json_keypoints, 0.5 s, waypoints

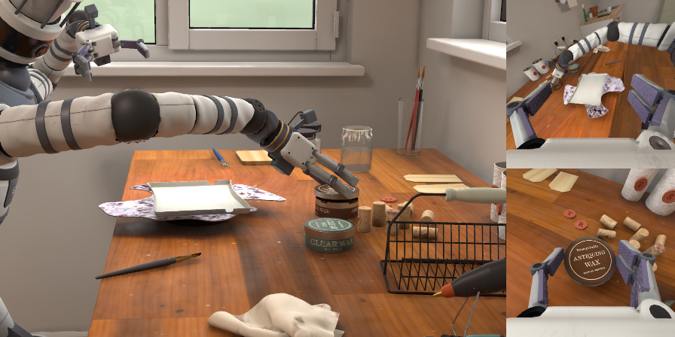R 716 -73 64, 77 18 -61, 32 -94 12, 87. L 288 128 279, 43 -86 -29, -90 -36 -25, 120. Camera 410 -1655 452, 9 97 -22, 100 -9 1
{"right": {"points": [623.8, -94.6, 137.6, 699.3, -22.0, 58.2, 733.3, -123.1, 70.6]}, "left": {"points": [236.8, 230.8, 314.0, 225.0, 102.7, 261.6, 350.7, 153.3, 296.6]}}

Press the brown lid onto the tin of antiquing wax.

{"right": {"points": [623.8, -95.5, 127.8, 702.0, -31.2, 49.3, 730.4, -115.9, 59.7]}, "left": {"points": [236.8, 230.8, 314.0, 225.0, 102.6, 261.6, 350.7, 153.2, 296.6]}}
